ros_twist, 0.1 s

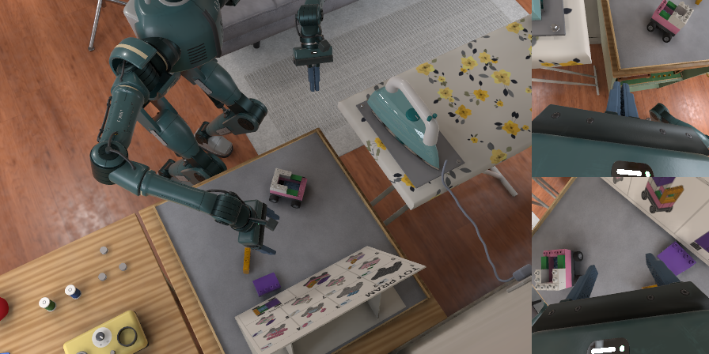R 578 -394 108, 46 28 -84, 41 -91 -7, 86. L 454 72 129, 42 -50 -75, -78 -63 -1, 3. Base. Camera 779 -800 1391, -21 38 -90, 86 51 1

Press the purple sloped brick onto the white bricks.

right_twist: {linear: {x: 0.033, y: -0.082, z: -0.016}, angular: {x: -0.06, y: 0.06, z: -0.72}}
right_gripper: {position: 0.086}
left_twist: {linear: {x: 0.000, y: 0.000, z: 0.000}, angular: {x: 0.00, y: 0.00, z: 0.00}}
left_gripper: {position: 0.007}
cmd_vel: {linear: {x: 0.000, y: 0.000}, angular: {z: 0.00}}
